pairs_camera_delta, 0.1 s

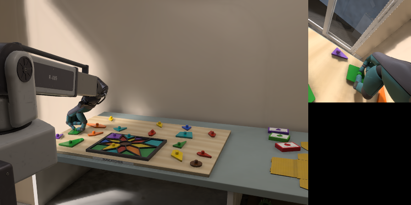R -334 124 1462, 0 97 24, -87 -12 47, 0, tips 18 35 104, 19 58 104, 6 33 81, -9 30 74, -17 31 65. Base. Camera 489, 0 -97 -24

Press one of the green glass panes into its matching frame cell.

position x=+0 y=-7 z=-2 thumb thumb_x=+0 thumb_y=+1 thumb_z=-1 index index_x=+0 index_y=-3 index_z=-2 middle middle_x=+0 middle_y=-1 middle_z=-3 ring ring_x=+0 ring_y=-1 ring_z=-4 little little_x=+1 little_y=+0 little_z=-2 | base forward=+0 left=+0 turn_left=+0.0
